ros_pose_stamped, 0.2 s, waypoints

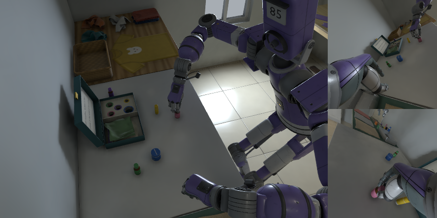R 451 -206 62, 0 0 -100, 64 76 0, 12, tips 15 32 124, 23 58 126, 6 59 125, -10 40 62. L 555 289 188, 15 -21 -97, -55 79 -26, 13, tips 15 -27 124, 15 -67 126, 6 -44 74, -10 -40 66. Base. Camera 711 624 971, -15 -68 -72, -96 27 -5
right_pose: {position: {x: 0.4509, y: -0.2061, z: 0.0615}, orientation: {x: 0.343, y: 0.939, z: -0.001, w: 0.000}}
right_gripper: {position: 0.0115}
right_thumb: {thumb_x: 0.0150, thumb_y: 0.0320, thumb_z: 0.1240}
right_index: {index_x: 0.0234, index_y: 0.0577, index_z: 0.1256}
right_middle: {middle_x: 0.0059, middle_y: 0.0594, middle_z: 0.1249}
right_ring: {ring_x: -0.0101, ring_y: 0.0403, ring_z: 0.0624}
left_pose: {position: {x: 0.5547, y: 0.2891, z: 0.1884}, orientation: {x: -0.297, y: 0.946, z: -0.125, w: 0.039}}
left_gripper: {position: 0.0134}
left_thumb: {thumb_x: 0.0149, thumb_y: -0.0267, thumb_z: 0.1245}
left_index: {index_x: 0.0154, index_y: -0.0667, index_z: 0.1257}
left_middle: {middle_x: 0.0064, middle_y: -0.0436, middle_z: 0.0743}
left_ring: {ring_x: -0.0098, ring_y: -0.0404, ring_z: 0.0661}
base: {forward: 0.0000, left: 0.0000, turn_left: 0.000}

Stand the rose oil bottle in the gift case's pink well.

right_pose: {position: {x: 0.4507, y: -0.2060, z: 0.0618}, orientation: {x: 0.343, y: 0.939, z: -0.001, w: 0.000}}
right_gripper: {position: 0.0000}
right_thumb: {thumb_x: 0.0162, thumb_y: 0.0448, thumb_z: 0.1201}
right_index: {index_x: 0.0218, index_y: 0.0496, index_z: 0.1226}
right_middle: {middle_x: 0.0063, middle_y: 0.0527, middle_z: 0.1222}
right_ring: {ring_x: -0.0101, ring_y: 0.0403, ring_z: 0.0603}
left_pose: {position: {x: 0.5546, y: 0.2891, z: 0.1885}, orientation: {x: -0.297, y: 0.946, z: -0.125, w: 0.039}}
left_gripper: {position: 0.0136}
left_thumb: {thumb_x: 0.0151, thumb_y: -0.0265, thumb_z: 0.1238}
left_index: {index_x: 0.0149, index_y: -0.0674, index_z: 0.1257}
left_middle: {middle_x: 0.0063, middle_y: -0.0435, middle_z: 0.0735}
left_ring: {ring_x: -0.0098, ring_y: -0.0396, ring_z: 0.0657}
base: {forward: -0.0002, left: 0.0000, turn_left: 0.000}
